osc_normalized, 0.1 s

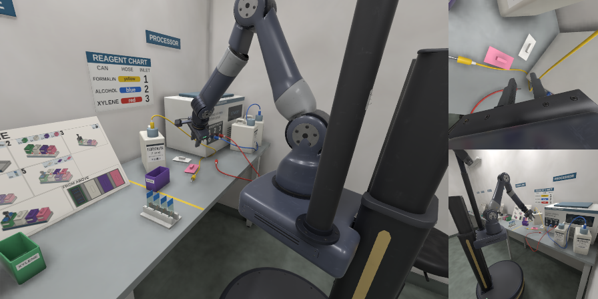R 553 35 151, 55 -26 -79, 82 -4 58, 32. Base. Camera -163 557 447, 66 -66 -35, -69 -72 5

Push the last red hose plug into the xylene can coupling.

[-0.016, -0.044, -0.031, -0.065, 0.045, 0.081, 0.42, 0.000, 0.000, 0.000]
